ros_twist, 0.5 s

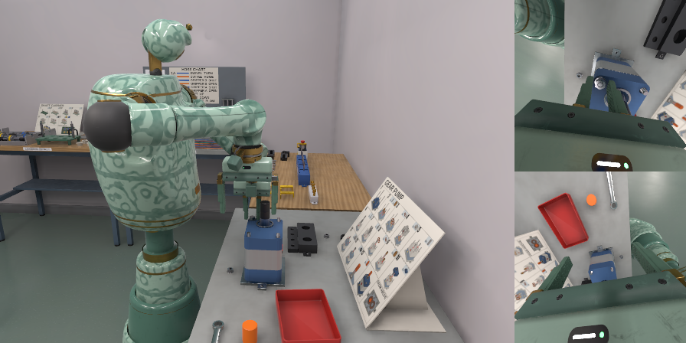R 352 -355 293, 1 0 -100, -100 0 -1, 110. L 340 -96 164, -1 0 -100, 100 -2 -1, 26. Base. Camera 428 -1158 621, -7 96 -28, 100 7 0

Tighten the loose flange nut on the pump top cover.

right_twist: {linear: {x: 0.000, y: 0.000, z: 0.000}, angular: {x: 0.00, y: 0.00, z: 0.00}}
right_gripper: {position: 0.110}
left_twist: {linear: {x: 0.000, y: 0.001, z: 0.001}, angular: {x: 0.00, y: 0.00, z: 0.78}}
left_gripper: {position: 0.026}
cmd_vel: {linear: {x: 0.000, y: 0.000}, angular: {z: 0.000}}
